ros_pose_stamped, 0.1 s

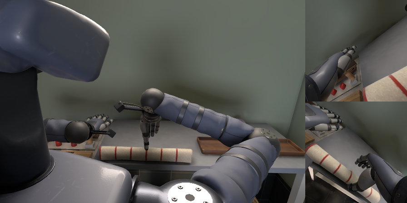R 496 -100 939, 0 0 -100, 98 18 0, 69, tips 15 5 125, 21 89 126, 4 89 125, -12 89 121, -28 91 109. L 558 102 898, 47 4 -88, -88 -7 -47, 29, tips 56 -104 74, 27 -144 97, 4 -153 102, -17 -145 97, -40 -123 85. Base. Camera -140 -194 1320, 94 11 -33, 12 -99 2
right_pose: {position: {x: 0.4963, y: -0.1004, z: 0.9392}, orientation: {x: -0.640, y: -0.769, z: 0.000, w: 0.000}}
right_gripper: {position: 0.0694}
right_thumb: {thumb_x: 0.0147, thumb_y: 0.0047, thumb_z: 0.1248}
right_index: {index_x: 0.0212, index_y: 0.0892, index_z: 0.1259}
right_middle: {middle_x: 0.0039, middle_y: 0.0889, middle_z: 0.1254}
right_ring: {ring_x: -0.0124, ring_y: 0.0890, ring_z: 0.1213}
right_little: {little_x: -0.0278, little_y: 0.0910, little_z: 0.1086}
left_pose: {position: {x: 0.5582, y: 0.1019, z: 0.8981}, orientation: {x: -0.715, y: 0.656, z: -0.163, w: 0.179}}
left_gripper: {position: 0.0294}
left_thumb: {thumb_x: 0.0557, thumb_y: -0.1041, thumb_z: 0.0741}
left_index: {index_x: 0.0271, index_y: -0.1437, index_z: 0.0968}
left_middle: {middle_x: 0.0041, middle_y: -0.1534, middle_z: 0.1019}
left_ring: {ring_x: -0.0175, ring_y: -0.1449, ring_z: 0.0974}
left_little: {little_x: -0.0401, little_y: -0.1227, little_z: 0.0851}
base: {forward: 0.0000, left: 0.0000, turn_left: 0.000}

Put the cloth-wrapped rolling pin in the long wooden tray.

right_pose: {position: {x: 0.4946, y: -0.0997, z: 0.9121}, orientation: {x: -0.643, y: -0.766, z: 0.000, w: 0.000}}
right_gripper: {position: 0.0696}
right_thumb: {thumb_x: 0.0151, thumb_y: 0.0040, thumb_z: 0.1248}
right_index: {index_x: 0.0211, index_y: 0.0891, index_z: 0.1259}
right_middle: {middle_x: 0.0039, middle_y: 0.0891, middle_z: 0.1254}
right_little: {little_x: -0.0278, little_y: 0.0911, little_z: 0.1088}
left_pose: {position: {x: 0.5580, y: 0.1014, z: 0.8979}, orientation: {x: -0.715, y: 0.657, z: -0.163, w: 0.179}}
left_thumb: {thumb_x: 0.0558, thumb_y: -0.1039, thumb_z: 0.0742}
left_index: {index_x: 0.0271, index_y: -0.1436, index_z: 0.0969}
left_middle: {middle_x: 0.0041, middle_y: -0.1534, middle_z: 0.1018}
left_little: {little_x: -0.0401, little_y: -0.1225, little_z: 0.0850}
base: {forward: -0.0001, left: 0.0000, turn_left: 0.000}
